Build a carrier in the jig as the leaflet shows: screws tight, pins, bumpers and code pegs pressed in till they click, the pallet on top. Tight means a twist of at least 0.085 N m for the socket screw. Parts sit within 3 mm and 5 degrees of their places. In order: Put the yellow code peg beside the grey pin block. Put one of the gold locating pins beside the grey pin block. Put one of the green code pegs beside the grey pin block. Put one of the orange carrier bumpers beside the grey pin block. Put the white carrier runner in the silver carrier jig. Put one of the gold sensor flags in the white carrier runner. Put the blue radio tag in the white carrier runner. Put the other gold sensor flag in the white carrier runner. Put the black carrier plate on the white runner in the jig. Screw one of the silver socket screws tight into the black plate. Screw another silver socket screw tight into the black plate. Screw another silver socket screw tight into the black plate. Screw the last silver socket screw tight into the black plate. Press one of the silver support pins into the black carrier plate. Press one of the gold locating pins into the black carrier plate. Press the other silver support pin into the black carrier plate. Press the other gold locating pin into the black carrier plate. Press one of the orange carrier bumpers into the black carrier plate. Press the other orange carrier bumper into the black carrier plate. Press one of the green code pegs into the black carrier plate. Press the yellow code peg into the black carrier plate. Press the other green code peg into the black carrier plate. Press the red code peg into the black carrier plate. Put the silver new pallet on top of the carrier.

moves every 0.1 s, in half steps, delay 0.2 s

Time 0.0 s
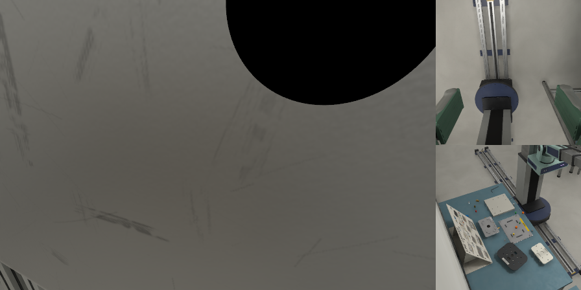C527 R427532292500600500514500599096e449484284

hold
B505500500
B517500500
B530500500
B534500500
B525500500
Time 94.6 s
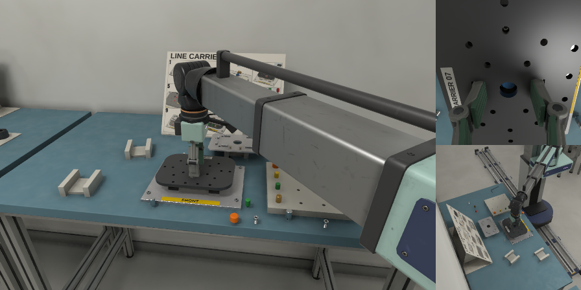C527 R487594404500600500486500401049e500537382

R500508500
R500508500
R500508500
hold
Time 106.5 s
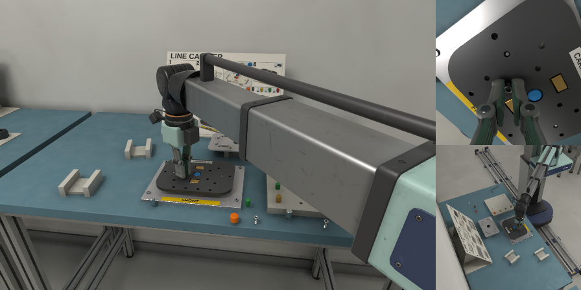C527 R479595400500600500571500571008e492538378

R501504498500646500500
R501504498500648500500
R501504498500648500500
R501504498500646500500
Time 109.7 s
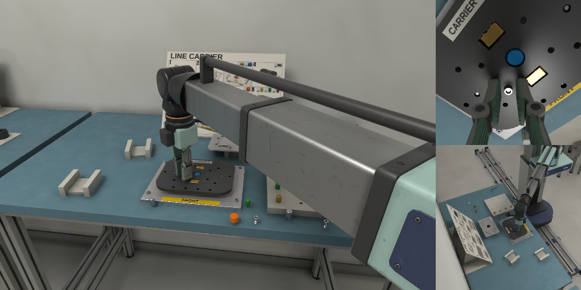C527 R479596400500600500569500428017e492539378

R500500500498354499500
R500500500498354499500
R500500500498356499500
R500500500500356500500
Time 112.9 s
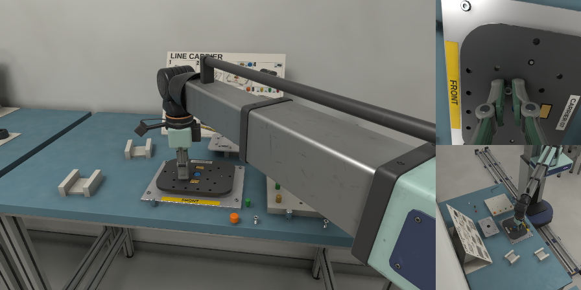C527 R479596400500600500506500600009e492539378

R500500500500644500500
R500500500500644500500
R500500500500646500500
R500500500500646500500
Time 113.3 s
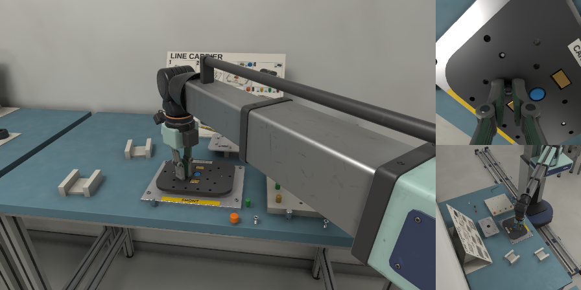C527 R479596400500600500578500562009e492539378

R500500500500646500500
R500500500500644500500
R500500500500644500500
R500500500500646500500
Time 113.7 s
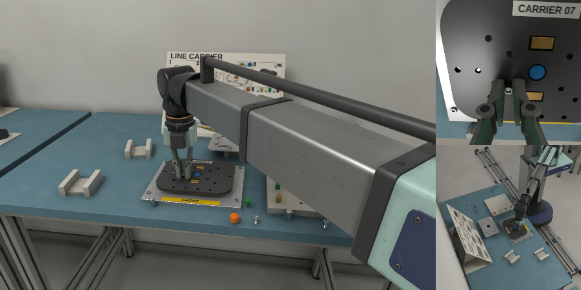C527 R479596400500600500600500494009e492539378

R500500500500646500500
R500500500500646500500
R500500500500644500500
R500500500500644500500
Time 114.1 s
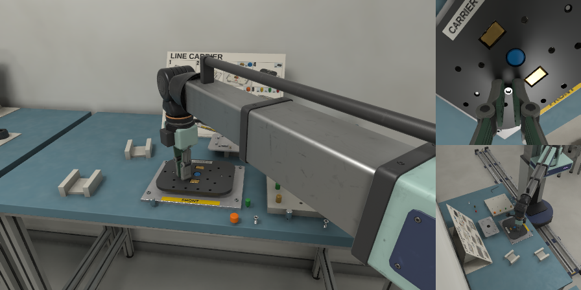C527 R479596400500600500554500416009e492539378

R500500500500646500500
R500500500500646500500
R500498500500638500500
R500498500500598500500
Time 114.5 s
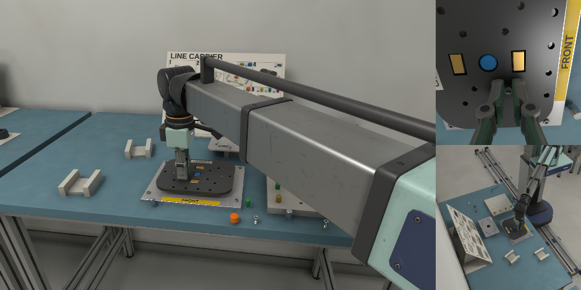C527 R479596400500600500474500403009e492539378

R500498500500554500500
hold
hold
hold
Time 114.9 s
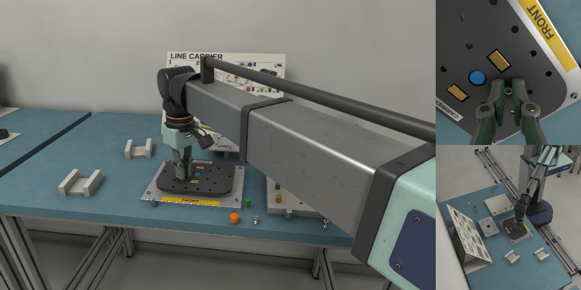C527 R479596400500600500428500430009e492539378

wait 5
R500496500500498500514
R500496500500488500508
R500496500500450500500
R500500500500406500500
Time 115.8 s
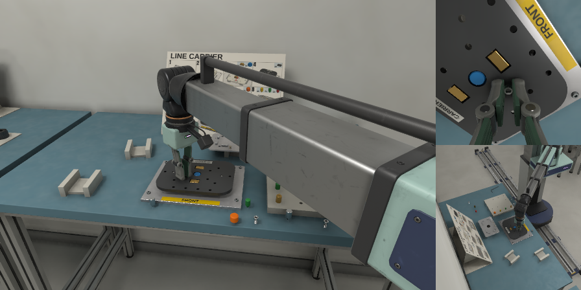C527 R479596400500600500428500430012e492539378

R500502500500374500500
R500500500500360500500
R500500500500356500500
R500500500500356500500
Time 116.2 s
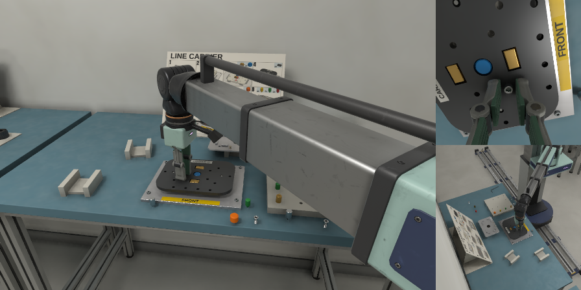C527 R479596400500600500472500404017e492539378

R500500500500356500500
R500500500500356500500
R500500500500354500500
R500500500500354500500
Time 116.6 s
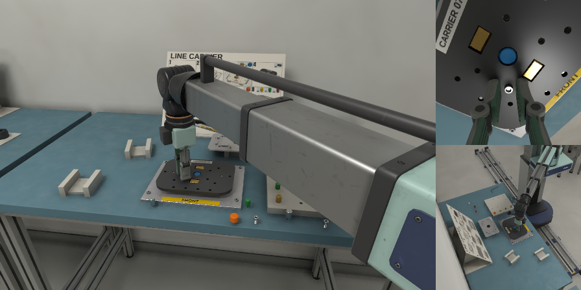C527 R479596400500600500543500410017e492539378

R500500500500354500500
R500500500500356500500
R500500500500356500500
R500500500500356500500
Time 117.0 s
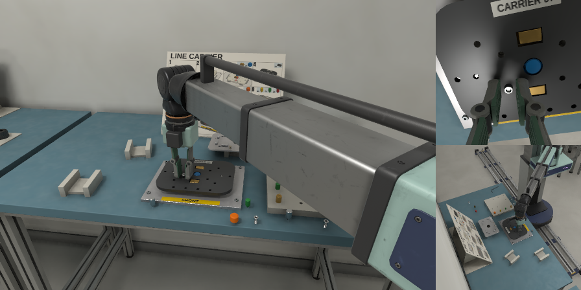C527 R479596400500600500598500481017e492539378

R500500500500354500500
R500500500500354500500
R500500500500354500500
R500500500500354500500
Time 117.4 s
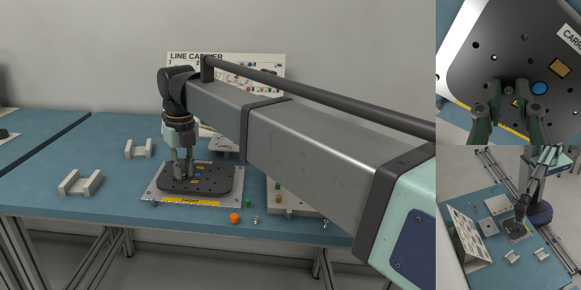C527 R479596400500600500586500551017e492539378

R500500500500356500500
R500500500500356500500
R500500500500356500500
R500500500500354500500
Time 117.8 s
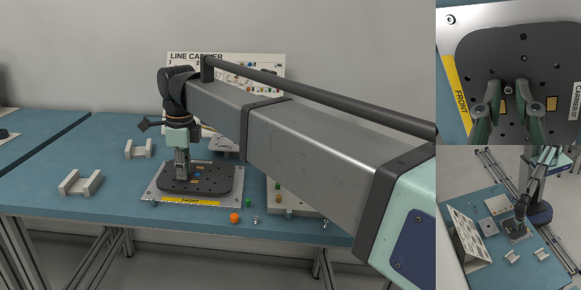C527 R479596400500600500509500600017e492539379

R500500500500354500500
R500500500500354500500
R500500500500356500500
R500500500500356500500
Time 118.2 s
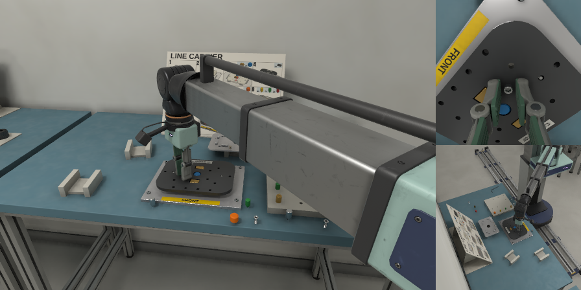C527 R479596400500600500432500573017e492539379

R500500500500354500500
R500500500500362500483
R500500500500402500500
R500500500500458500500
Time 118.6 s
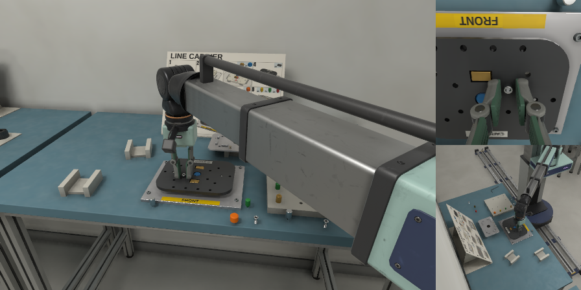C527 R479596400500600500400500499017e492539379

R500500500500530500500
R500500500500588500500
R500500500500626500500
R500500500500640500500
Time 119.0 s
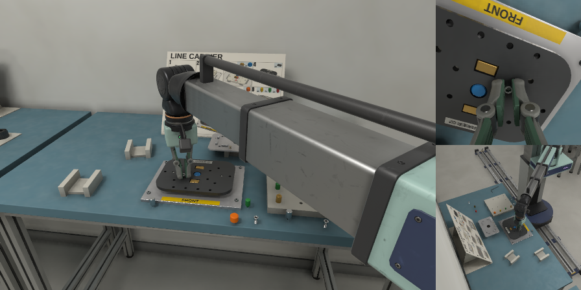C527 R479596400500600500402500480008e492539378

R500500500500644500500
R500500500500646500500
R500500500500646500500
R500500500500646500500
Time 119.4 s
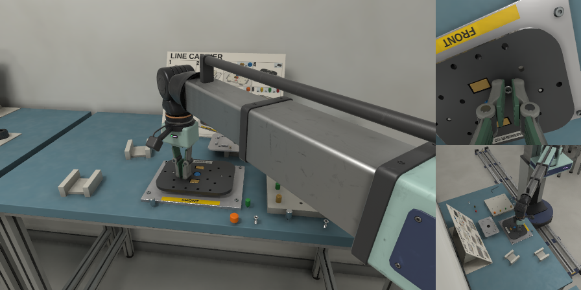C527 R479596400500600500417500556008e492539379

R500500500500644500500
R500500500500644500500
R500500500500644500500
R500500500501646498500
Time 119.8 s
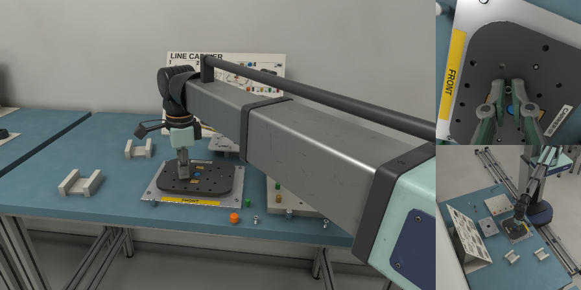C527 R479596400500600500486500599008e492539379

R500500500501646498500
R500500500501646498500
R500500500500646500500
R500500500500644500500
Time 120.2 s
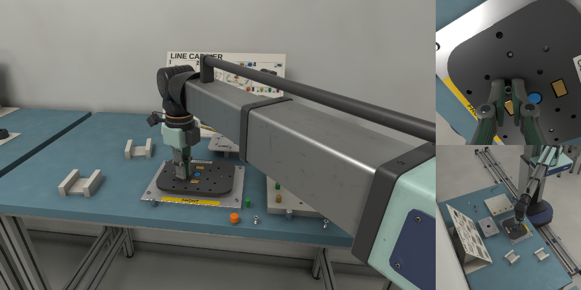C527 R479596400500600500555500583008e492539378

R500500500500644500500
R500500500500644500500
R500500500500646500500
R500500500500646500500
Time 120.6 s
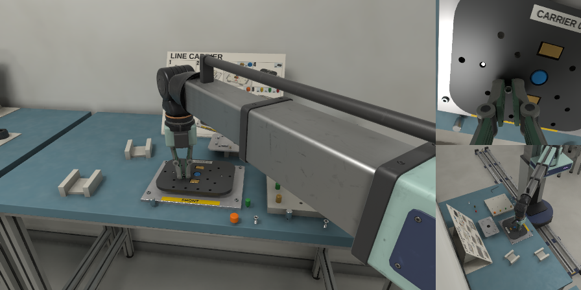C527 R479596400500600500599500515008e492539379

R500500500500646500500
R500500500500646500500
R500500500501644498500
R500500500501644498500
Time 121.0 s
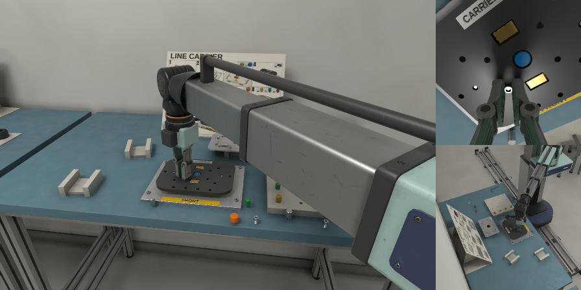C527 R479596400500600500570500429008e492539379

R500500500501644498500
R500500500500646500500
R500500500500646500500
R500500500500638500500
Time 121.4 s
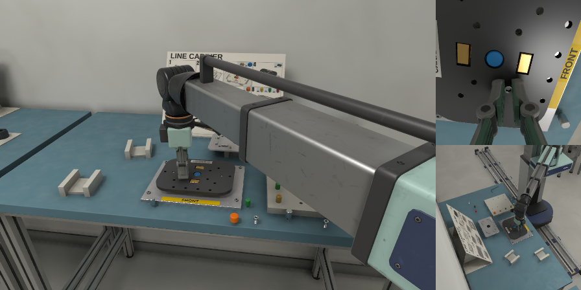C527 R479596400500600500495500400008e492539379

R500500500500598500500
R500498500500554500500
hold
hold
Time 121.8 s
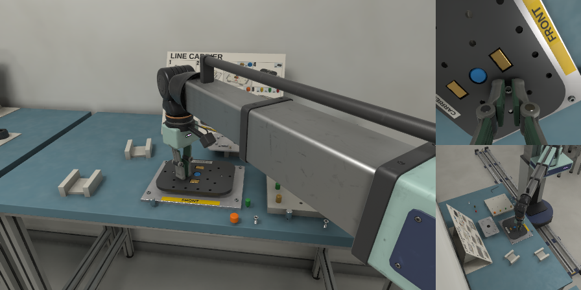C527 R479596400500600500431500427008e492539379

hold
hold
R500498500500498500514
R500498500500488500509
R500498500500450500500
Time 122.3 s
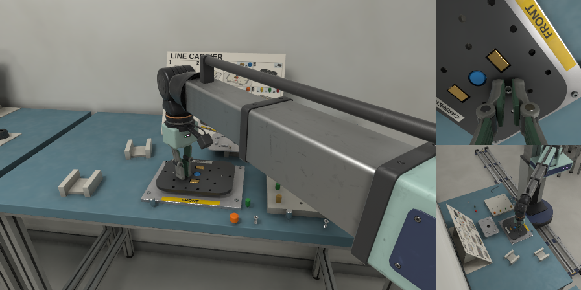C527 R479596400500600500428500431008e492539379

R500502500500408500500
R500502500500374500500
R500500500500360500500
R500500500500356500500
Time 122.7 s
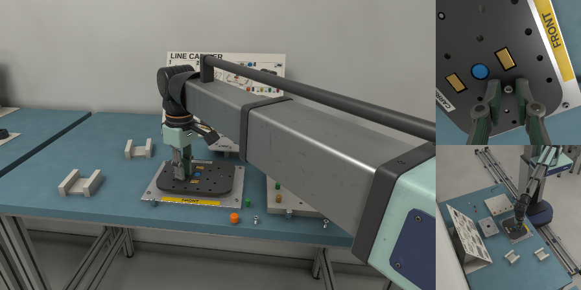C527 R479596400500600500453500412017e492539379

R500500500500356500500
R500500500500354500500
R500500500500354500500
R500500500500354500500
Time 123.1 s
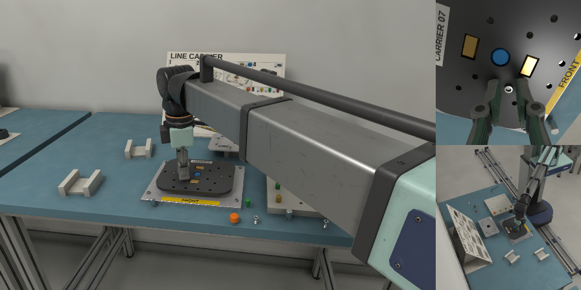C527 R479596400500600500533500406017e492539379

R500500500500356500500
R500500500500356500500
R500500500500356500500
R500500500500354500500
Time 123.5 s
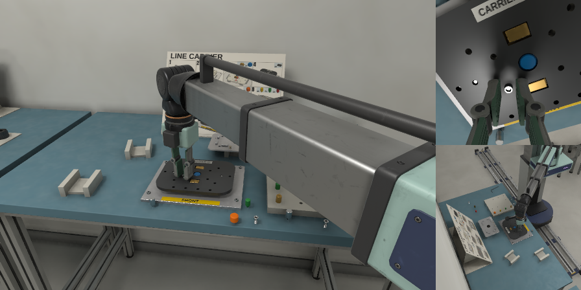C527 R479596400500600500592500461017e492539378

R500500500498354499500
R500500500498354499500
R500500500498356499500
R500500500500356500500
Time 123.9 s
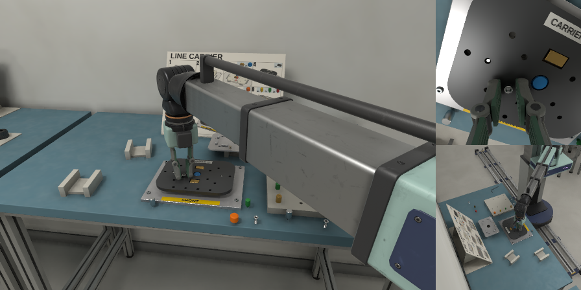C527 R479596400500600500590500543017e492539378

R500500500500354500500
R500500500500354500500
R500500500500354500500
R500500500500356500500
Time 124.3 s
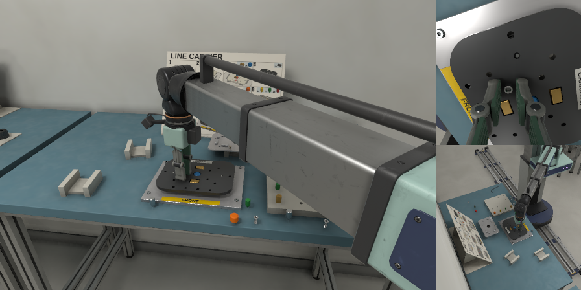C527 R479596400500600500529500596017e492539378

R500500500500356500500
R500500500500356500500
R500500500500354500500
R500500500500354500500
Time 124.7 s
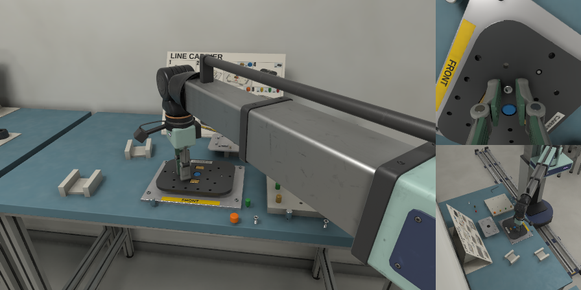C527 R479596400500600500449500586017e492539378

R500500500500354500500
R500500500500356500500
R500500500500364500483
R500500500500404500500
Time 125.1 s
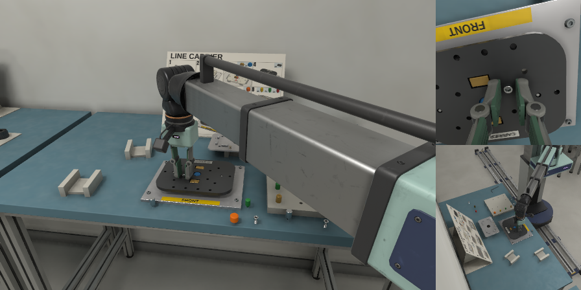C527 R479596400500600500402500519017e492539378

R500500500500456500500
R500500500500530500500
R500500500500588500500
R500500500500626500500
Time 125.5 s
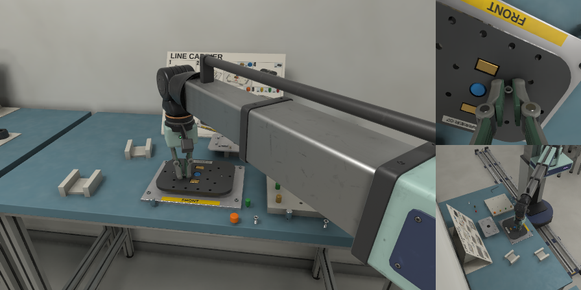C527 R479596400500600500405500470009e492539378

R500500500500640500500
R500500500500644500500
R500500500500644500500
R500500500500646500500
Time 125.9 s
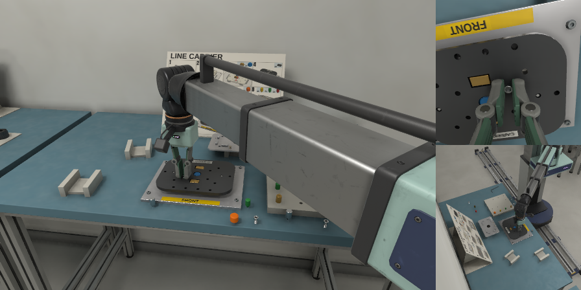C527 R479596400500600500404500528009e492539378

R500500500500646500500
R500500500500646500500
R500500500500644500500
R500500500500644500500
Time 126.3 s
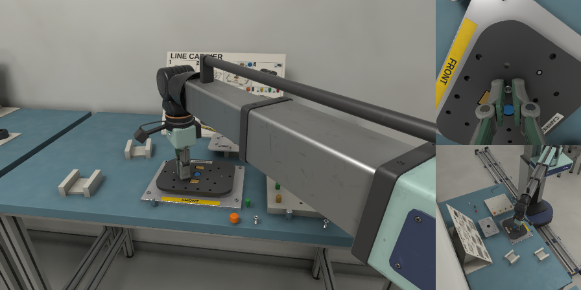C527 R479596400500600500466500594009e492539378

R500500500500644500500
R500500500500646500500
R500500500500646500500
R500500500500646500500
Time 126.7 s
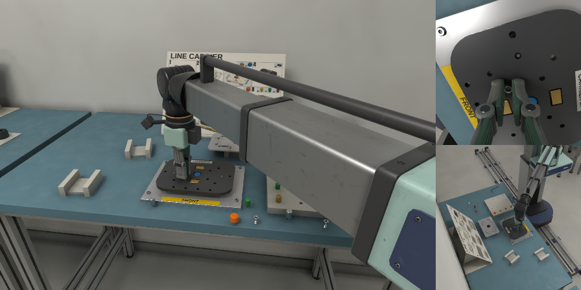C527 R479596400500600500546500589009e492539379

R500500500500646500500
R500500500500644500500
R500500500501644498500
R500500500501644498500
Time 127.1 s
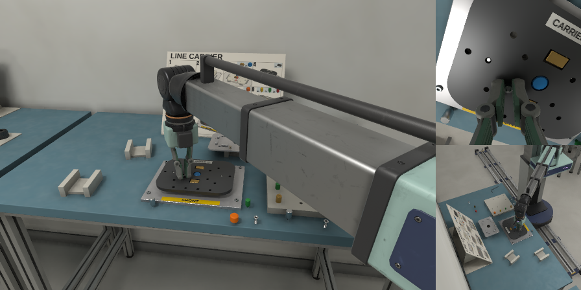C527 R479596400500600500597500525009e492539379

R500500500501646498500
R500500500500646500500
R500500500500646500500
R500498500500646500500
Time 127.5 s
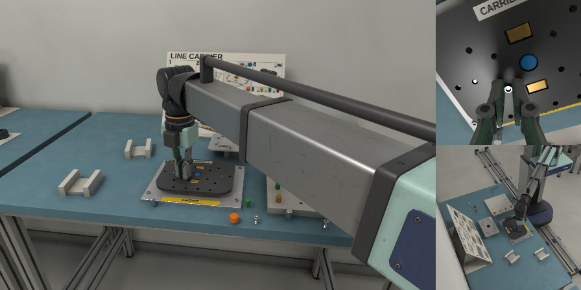C527 R479596400500600500584500445009e492539378

R500498500500646500500
R500498500500644500500
R500498500500644500500
R500498500500644500500
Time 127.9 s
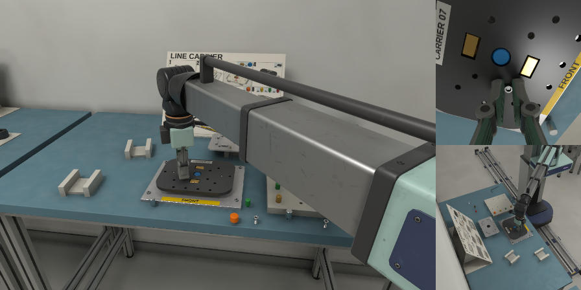C527 R479596400500600500515500401009e492539379

R500498500500638500500
R500498500500600500500
hold
hold
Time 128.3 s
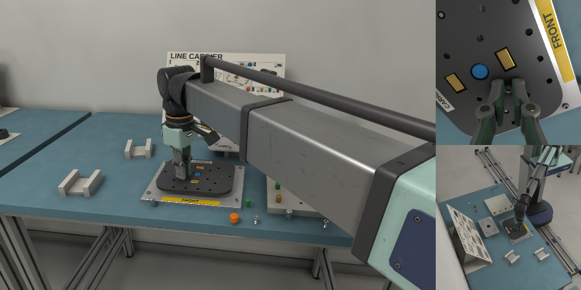C527 R479596400500600500439500421009e492539379

hold
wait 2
R500498500500498500515
R500498500500490500508
R500498500500454500500
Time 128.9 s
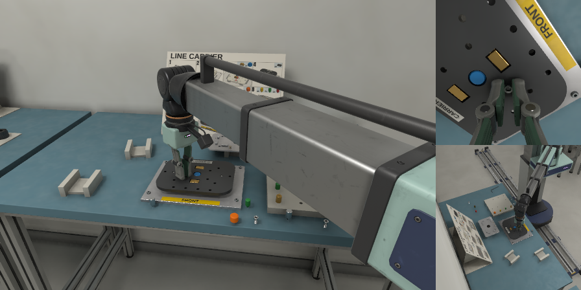C527 R479596400500600500428500431009e492539379

R500498500500412500500
R500500500500382500500
R500500500500368500500
R501500498500364500500
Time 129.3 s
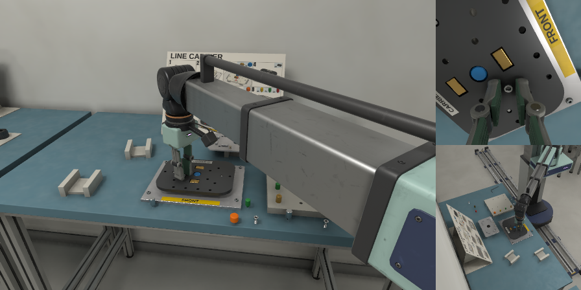C527 R479596400500600500444500417017e492539379

R500500500500364500500
R500500500500364500500
R500500500500364500500
R500500500500364500500
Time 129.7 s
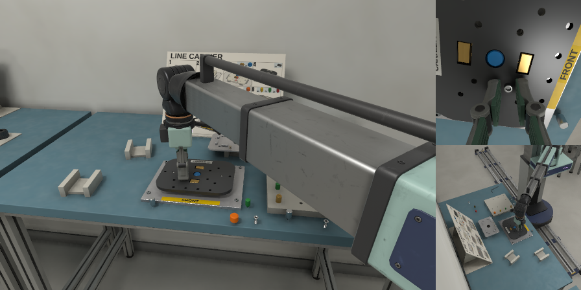C527 R479596400500600500508500400017e492539378

R500500500500364500500
R500500500500364500500
R500500500500364500500
R500500500500364500500
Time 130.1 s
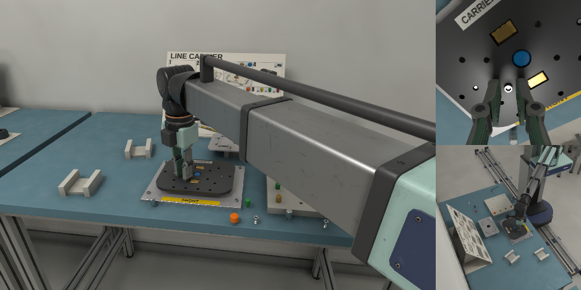C527 R479596400500600500582500442017e492539378

R500500500500364500500
R500500500500362500500
R500500500500362500500
R500500500500364500500
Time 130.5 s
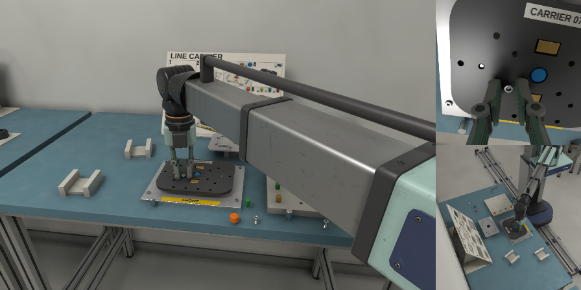C527 R479596400500600500599500517017e492539378

R500500500500364500500
R500500500500364500500
R500500500500364500500
R500500500500364500500
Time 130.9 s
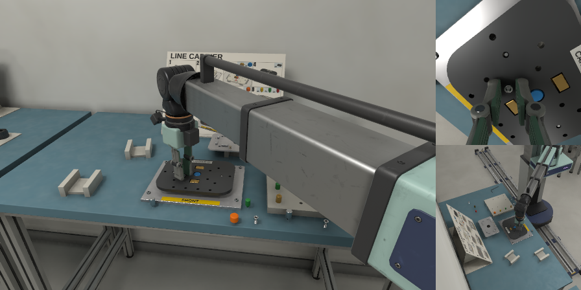C527 R479596400500600500565500576017e492539378

R500500500500364500500
R500500500500364500500
R500500500500364500500
R500500500500364500500
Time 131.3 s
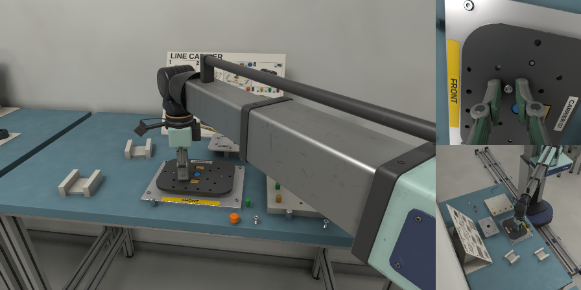C527 R479596400500600500483500599017e492539378

R500500500500362500500
R500500500500362500500
R500500500500370500483
R500500500500410500500
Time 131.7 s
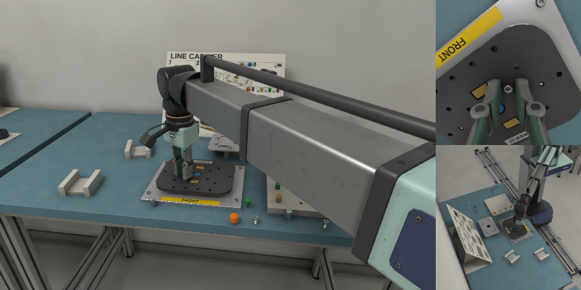C527 R479596400500600500418500558017e492539378

R500500500500460500500
R500500500500530500500
R500500500500584500500
R500500500500618500500
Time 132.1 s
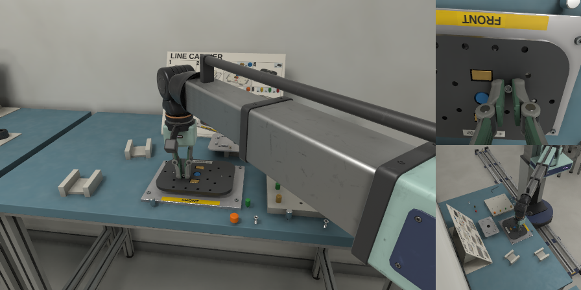C527 R479596400500600500400500504008e492539379

R500500500500632500500
R500500500500634500500
R500500500500636500500
R500500500501636498500
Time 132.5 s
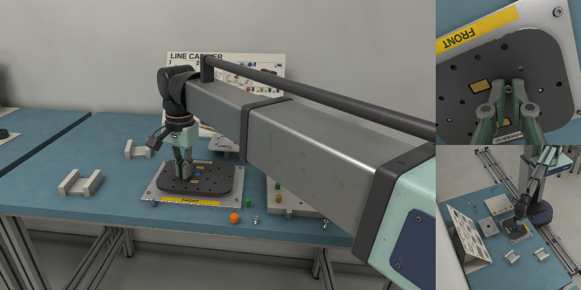C527 R479596400500600500417500556008e492539379

R500500500501636498500
R500500500500636500500
R500500500500636500500
R500500500500638500500
